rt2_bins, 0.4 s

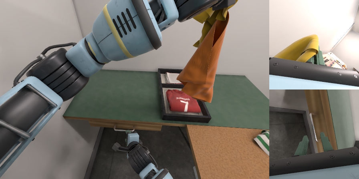R 464 74 775, 73 35 -59, 62 0 78, 37. L 556 -215 1415, 69 -72 9, -70 -62 35, 4. Base. Head 5 42. Camera 141 7 1412, 74 7 -67, 9 -100 0

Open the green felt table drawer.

0 131 129 125 128 128 128 170 128 128 128 128 128 128 255 128 128 128 128 128
